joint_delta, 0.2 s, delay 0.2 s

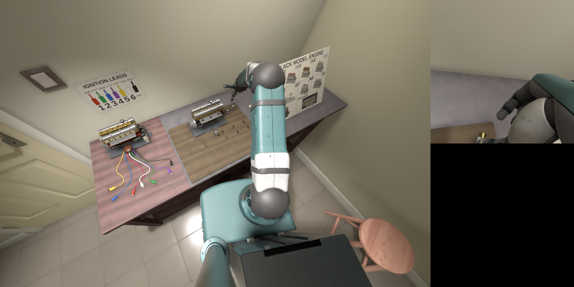R joints 8 53 80 10 17, 748 -75 1006, 3 17 -98, 93 -37 -3, 19, tips 15 23 124, 15 70 125, 6 43 74. Torso joints 774. Base. Head -9 60. Camera 6 162 1709, 49 -8 -87, -16 -99 0

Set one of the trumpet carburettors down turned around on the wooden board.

R525541516409570499t500500500i500500500m500500500 B500500500
